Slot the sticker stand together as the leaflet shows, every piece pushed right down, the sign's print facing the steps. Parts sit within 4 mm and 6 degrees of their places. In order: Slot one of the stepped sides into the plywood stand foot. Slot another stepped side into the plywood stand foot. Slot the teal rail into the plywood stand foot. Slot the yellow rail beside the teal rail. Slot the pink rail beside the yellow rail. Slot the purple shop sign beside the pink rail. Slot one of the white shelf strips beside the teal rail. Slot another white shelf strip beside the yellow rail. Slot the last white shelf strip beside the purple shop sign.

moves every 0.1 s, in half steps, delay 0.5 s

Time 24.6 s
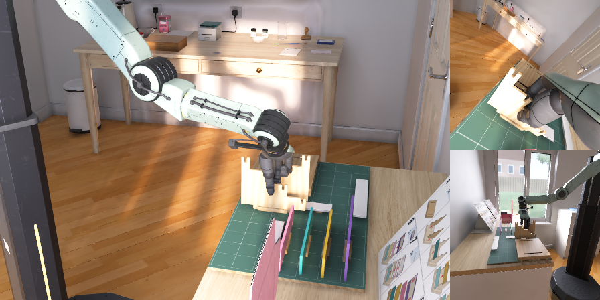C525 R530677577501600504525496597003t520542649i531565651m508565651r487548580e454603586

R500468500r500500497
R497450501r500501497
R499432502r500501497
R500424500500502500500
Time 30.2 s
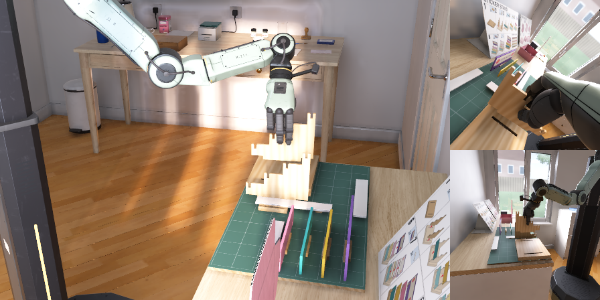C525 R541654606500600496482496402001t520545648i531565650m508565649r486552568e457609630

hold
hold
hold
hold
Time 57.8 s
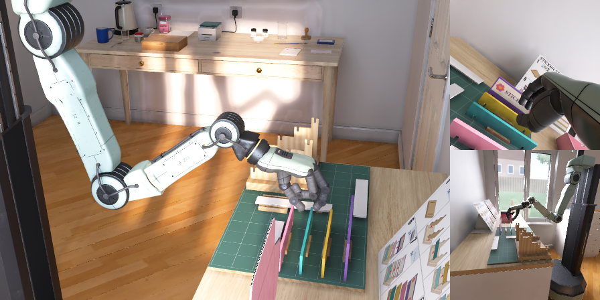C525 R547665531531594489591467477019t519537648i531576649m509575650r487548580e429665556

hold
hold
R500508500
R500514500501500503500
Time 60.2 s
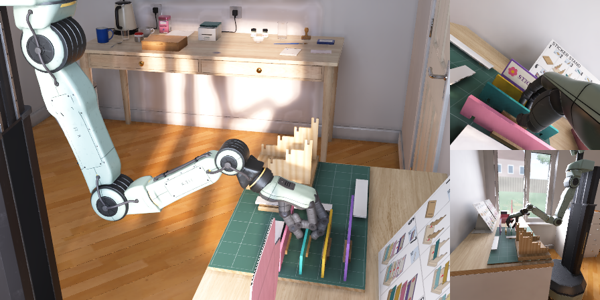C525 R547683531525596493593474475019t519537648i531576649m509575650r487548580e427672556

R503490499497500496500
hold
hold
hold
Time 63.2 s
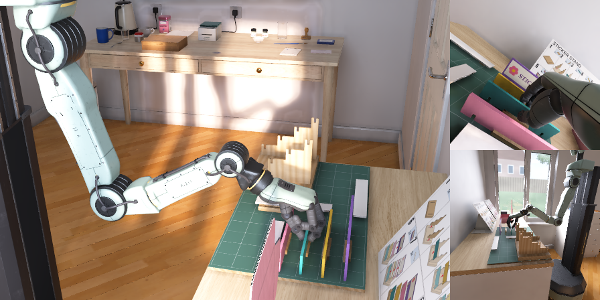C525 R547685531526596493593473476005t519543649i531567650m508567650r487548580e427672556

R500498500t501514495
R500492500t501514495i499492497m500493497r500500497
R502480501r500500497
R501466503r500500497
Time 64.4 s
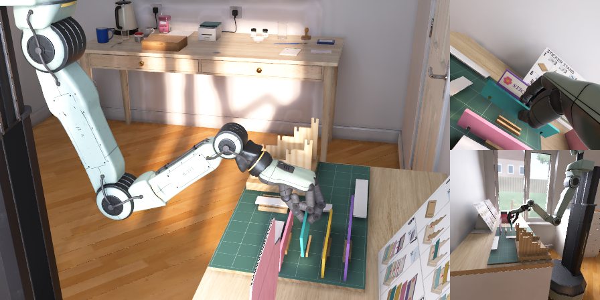C525 R547671533527596493593472476001t519545648i531565650m508565650r487549571e431671555

R481468578505498496500
R478486593506498497500
R476498598508500497500
R475500600509498496500
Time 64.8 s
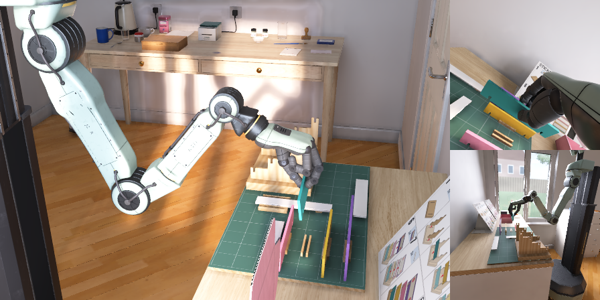C525 R546650540529596494592470475001t519545648i531565650m508565649r487550568e441668555

R476500601508498497500
R476500601509498500500
R476500601508498502500
R476500601507498504500
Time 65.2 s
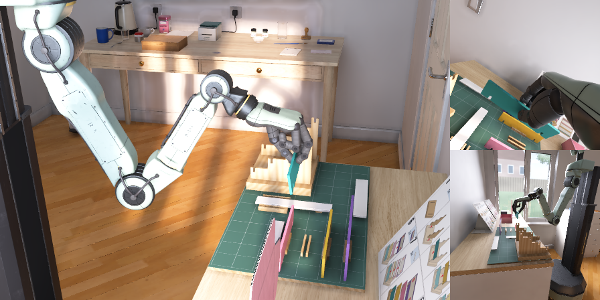C525 R541645558532595498591468475001t519545648i531565650m508565649r487551567e441668561

R478500602504498505500
R478500602503498508500
R478500602501498512500
R478500602497500514500
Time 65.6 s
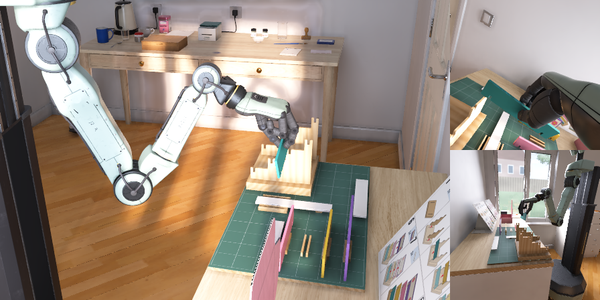C525 R536645581534594504591468474001t519545648i531565650m508565649r487551567e437669570

R481512596494500515500
R484528586493500514500
R485546571493500512500
R488562557493500512500
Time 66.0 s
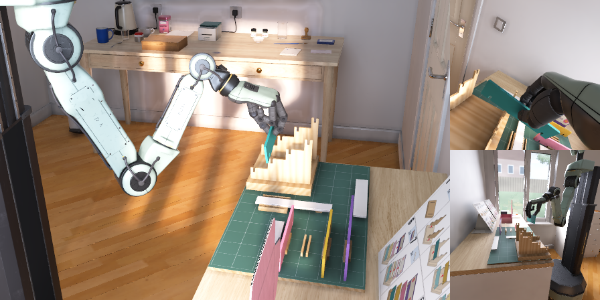C525 R531645604530595506593473474001t519545648i531565650m508565649r487551567e437668579

R492570541494500511500
R494566529496498507500
R498550517498498504500
R498530508499500502500
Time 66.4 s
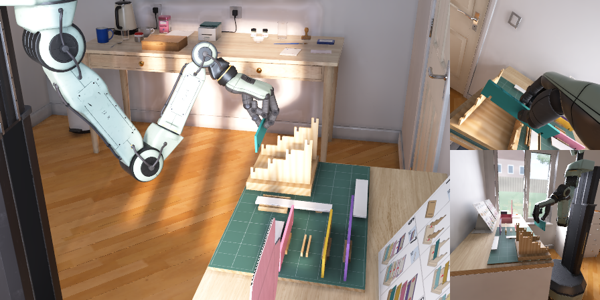C525 R526650624519598502595482474001t519545648i531565650m508565649r487551567e440664591

R499514502
hold
hold
R500500500
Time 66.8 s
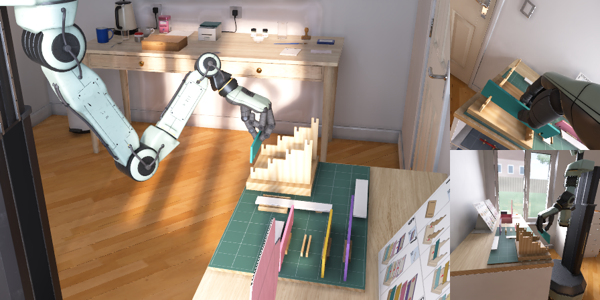C525 R525664632512599497596487475001t519545648i531565650m508565649r487551567e437664593

hold
hold
hold
hold
R501502498498498499500
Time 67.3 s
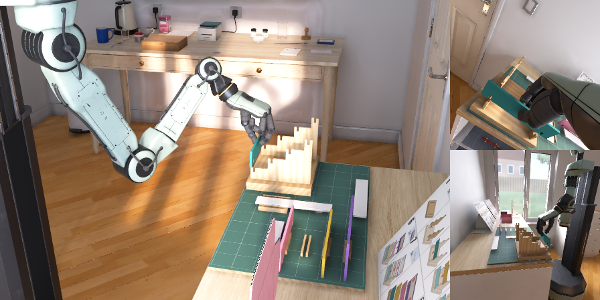C525 R524667633512599497596487475001t519545648i531565650m508565649r487551567e435665593

R501506498
R503508499497498496500
R502508501
R500510500
R501510498498500499500
R501510498i499495498m499493496
R500510500
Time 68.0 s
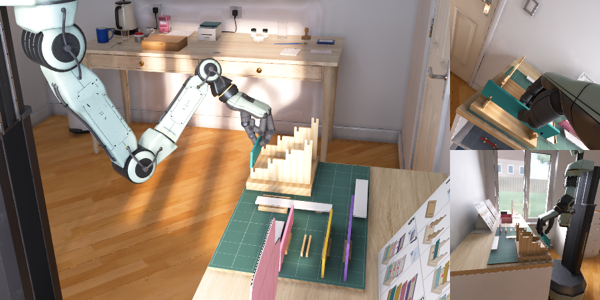C525 R525668633512599496596487476001t519545648i531565650m508565649r487551567e435665592

R500510500
R500510500
R500510500
R500510500
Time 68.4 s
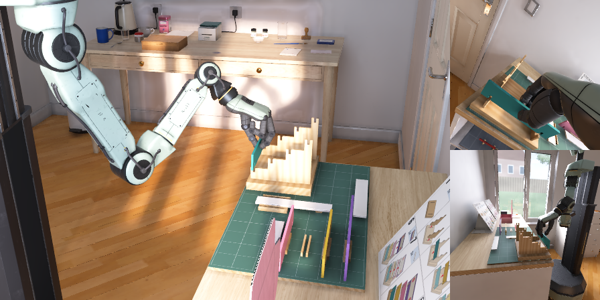C525 R525670633514599495596485477001t519545648i531565650m508565649r487551567e434666591

R500508500
R500508500
R500510500
R500514500
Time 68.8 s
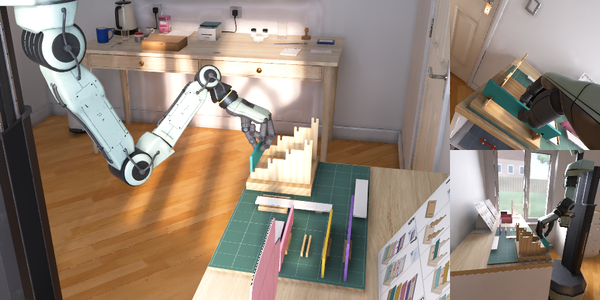C525 R525672633514599494596485477001t519545648i531565650m508564649r487551567e433667591

R500518500
R502502501500500500500
hold
hold
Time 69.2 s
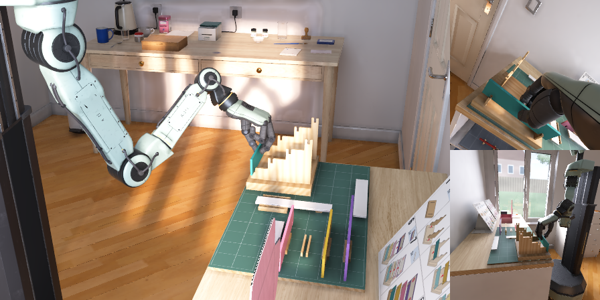C525 R525674633514599495596485477001t519545648i531565650m508564649r487551567e432667590

R498498499
hold
hold
R500498500
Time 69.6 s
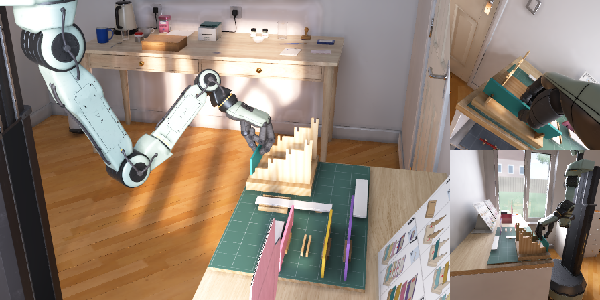C525 R525675633515599495596484477001t519545648i531566650m508565649r487551567e432667590

hold
R498496499
R499494497
R500494500
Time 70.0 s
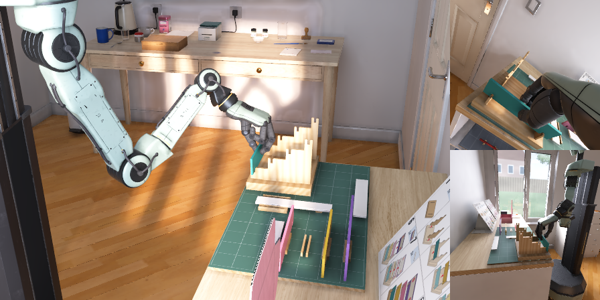C525 R525674633515599495596484477001t519545648i531566650m508565649r487551567e432667590

R500496500
hold
R500498500
hold
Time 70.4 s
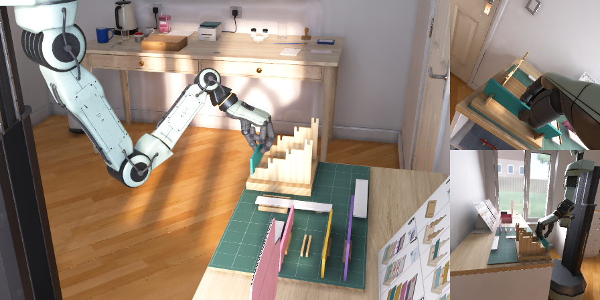C525 R525674633515599495596484477001t519545648i531566650m508565649r487551567e432667590

Rt500513496m500493497
hold
hold
R500500500501498503500
hold
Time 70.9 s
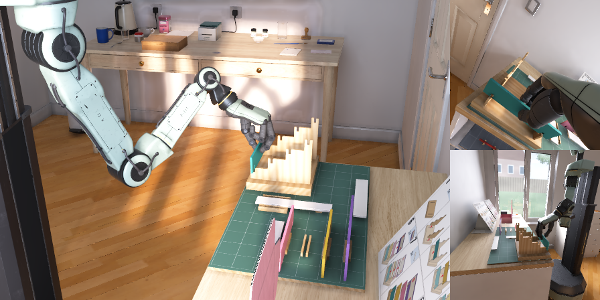C525 R525673633515599495596484477001t519545648i531566650m508565649r487551567e432667590

R503500499502496505500
R502502501501496507500
R500504500501496507500
R500508500
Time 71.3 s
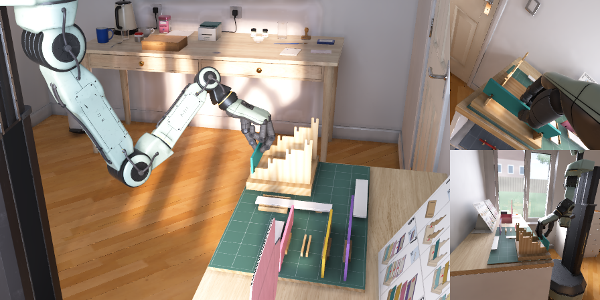C525 R525673633515599495596485477001t519545648i531566650m508565649r487551567e432667590

R501510498
R498512499
R498512499
R500510500
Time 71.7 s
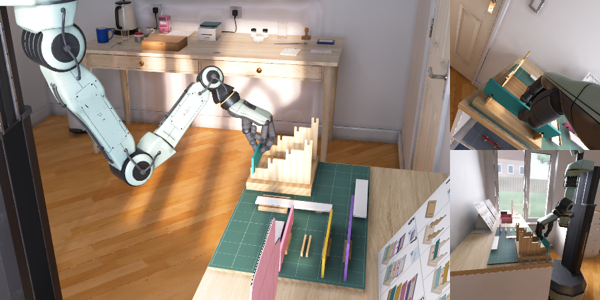C525 R525674633510599496597489479001t519545648i531566650m508565649r487551567e434666590

R500512500
R499514502
R501512503
R500508500
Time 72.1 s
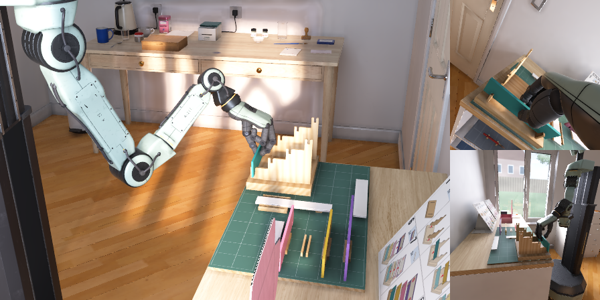C525 R525676633509600496597490480001t519545648i531566650m508565649r487551567e433667590

hold
hold
hold
Rt500507498i500497499m499496498
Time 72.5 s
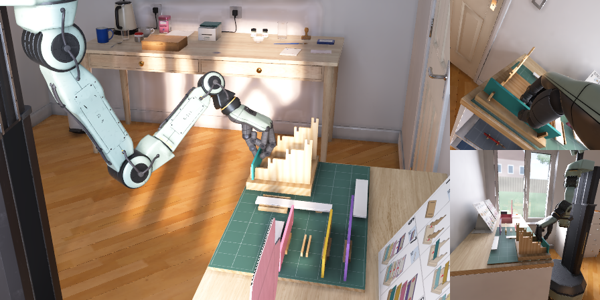C525 R525678633509600496598490480001t519545648i531566650m508565649r487551567e432667589

R500502500t501500500i500501500m500499500
Rt500499500m500501500
R500500500
Rt500499500i500501500m500501500
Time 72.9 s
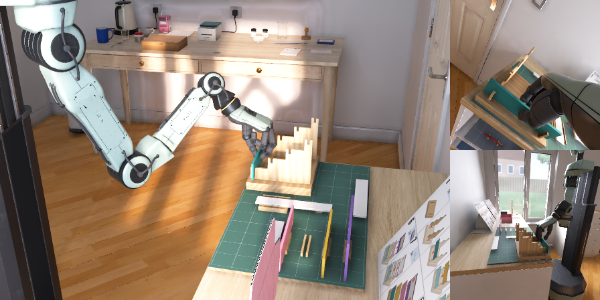C525 R525679633509599496597490480001t519545648i531566650m508565649r487551567e432667589

R500496500i500501500m500501500
R499494497t500495500i500506500m500506500r500500501
R501490498t500493500i500507500m500508500r500498506
R500480500t500495500r500499507
R500466500r500499508
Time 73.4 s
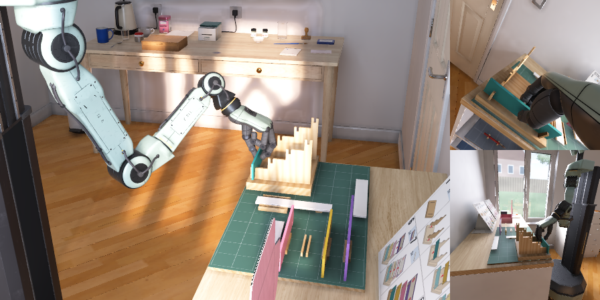C525 R525679633509600496598490480004t519543649i531567650m508566649r487551567e432667589

R501448498r500499506
R502434492r500499505
R507436479501500498500
R512446461503500495500r500500502
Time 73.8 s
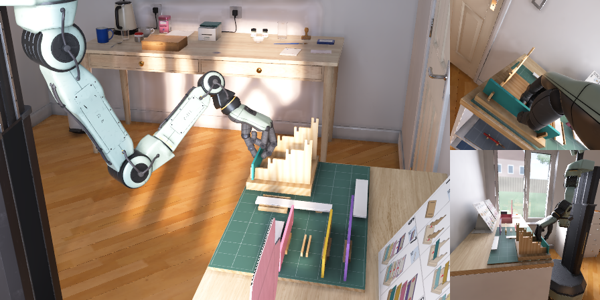C525 R525677633509599496598490480013t519539649i531572650m508571649r487551569e433667589

R518464440506500492500
R523482422507500490500
R527494410506502489500
R529498407506502489500
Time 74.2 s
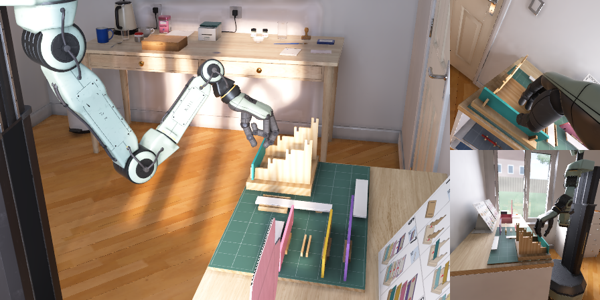C525 R525667632510599497597490480019t519537649i531575650m508575650r487549578e437665592

R529500407505502491500
R529500407502502492500
R532502406
R532500406500502496500
